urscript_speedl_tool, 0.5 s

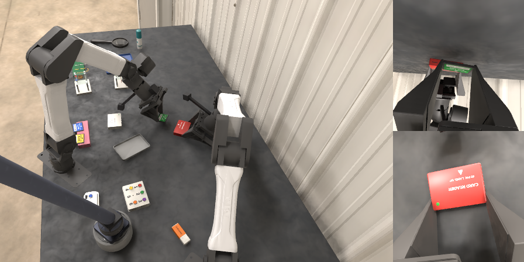R 30 785 735, -50 85 13, 26 0 97, 69. L -84 770 780, 69 71 -15, 25 -4 97, 42. Camera 800, 6 73 68, 100 -8 0

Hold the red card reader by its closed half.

speedl(in_tool([0.002, -0.002, 0.002, 0.00, 0.00, -0.01]), a=5) # right
rq_move(0) # right
speedl(in_tool([-0.007, -0.011, -0.016, 0.05, -0.04, 0.05]), a=5) # left
rq_move(130) # left
